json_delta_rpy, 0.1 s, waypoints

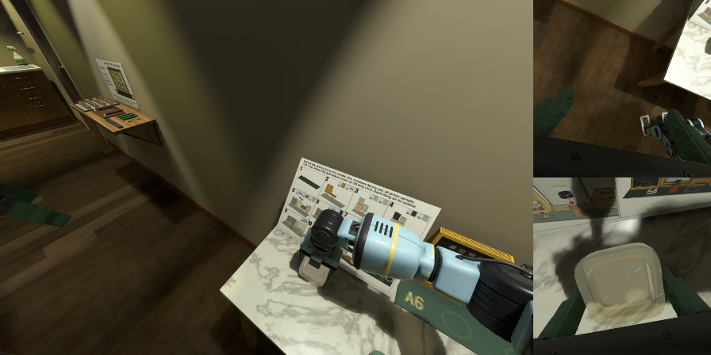R 486 -111 23, 0 0 -100, -45 -89 0, 84. L 344 421 393, 39 -15 -91, -35 -94 1, 110. Base. Camera 165 10 633, 78 9 -62, 12 -99 0

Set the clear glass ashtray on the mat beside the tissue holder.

{"right": {"position": {"x": -50.4, "y": -89.3, "z": 18.2}, "grip": 0.68}, "left": {"position": {"x": 0.0, "y": -0.1, "z": 0.4}, "rotation": {"roll": -0.3, "pitch": -0.3, "yaw": 0.6}}, "base": {"forward": 0.1, "left": 0.0, "turn_left": 0.0}}
